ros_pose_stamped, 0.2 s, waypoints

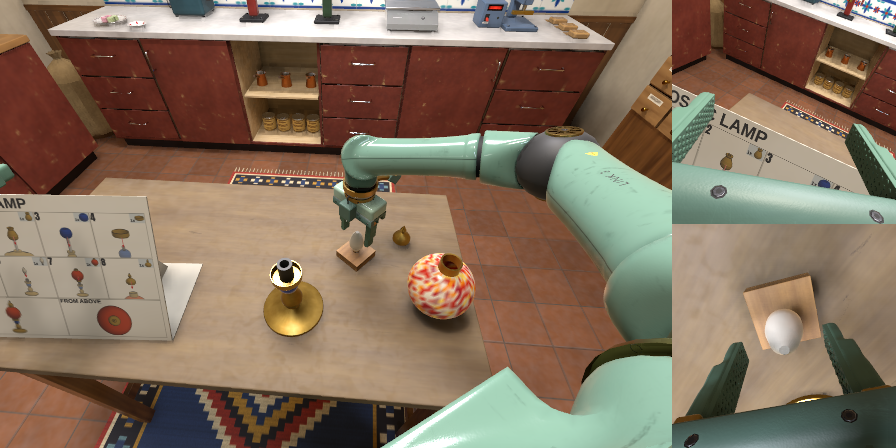R 520 -281 91, -1 0 -100, -95 -31 0, 63. L 645 295 358, 96 -16 -25, -16 -99 1, 110. Base. Camera 129 -35 618, 61 -30 -73, -44 -90 0
right_pose: {position: {x: 0.5201, y: -0.2811, z: 0.0911}, orientation: {x: 0.809, y: -0.588, z: -0.003, w: 0.001}}
right_gripper: {position: 0.0633}
left_pose: {position: {x: 0.6454, y: 0.2953, z: 0.3577}, orientation: {x: 0.788, y: -0.063, z: 0.611, w: 0.053}}
left_gripper: {position: 0.1100}
base: {forward: 0.0000, left: 0.0000, turn_left: 0.000}

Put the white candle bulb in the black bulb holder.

right_pose: {position: {x: 0.5205, y: -0.2811, z: 0.0616}, orientation: {x: 0.807, y: -0.590, z: -0.002, w: 0.000}}
left_pose: {position: {x: 0.6452, y: 0.2949, z: 0.3579}, orientation: {x: 0.786, y: -0.065, z: 0.612, w: 0.055}}
